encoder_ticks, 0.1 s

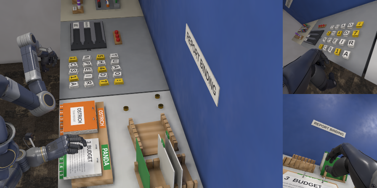R joints -18 -23 -38 111 -110 -60 105, 380 -30 993, 87 5 -48, 48 -26 84, 11, tips 15 34 124, 24 60 126, 6 60 126, -10 41 66, -22 40 59. L joints 17 49 50 98 -19 -96 -35, 400 559 997, 0 -1 -100, -76 -65 0, 17, tips 17 -24 106, 17 -70 107, 6 -44 74, -10 -40 66, -22 -40 59. Torso joints 610. Base. Camera 104 -1282 2135, 32 75 -58, 92 -39 0
1838,1791,1619,3313,796,1364,3247,11,15,34,124,24,60,126,6,60,126,-10,41,66,-22,40,59,2242,2600,2614,3162,1828,957,1654,17,17,-24,106,17,-70,107,6,-44,74,-10,-40,66,-22,-40,59,610,0,0,2048

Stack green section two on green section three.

1935,1860,1624,3398,1049,1438,3022,11,15,34,124,24,60,126,6,60,125,-10,41,66,-21,40,59,2242,2601,2613,3162,1828,957,1654,17,17,-25,106,17,-69,107,6,-44,73,-10,-40,65,-22,-40,59,610,0,0,2048
